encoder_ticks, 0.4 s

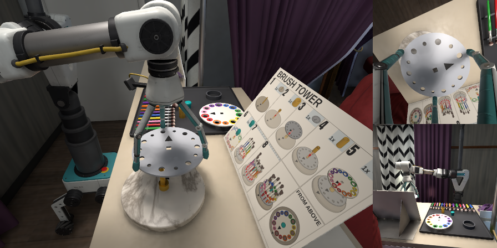R joints 137 80 -125 78 -85 97 140, 488 -568 121, 0 1 -100, 80 60 0, 175, tips 0 -97 198, 85 49 198, -84 49 198. Torso joints 283. Base. Camera 489 -973 466, 9 83 -56, 99 -11 0
3601,2956,631,2940,1084,3153,3636,175,0,-97,198,85,49,198,-84,49,198,283,0,0,2048

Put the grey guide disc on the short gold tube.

3619,2994,636,2907,1051,3176,3683,167,0,-75,204,57,32,206,-57,33,205,283,0,0,2048
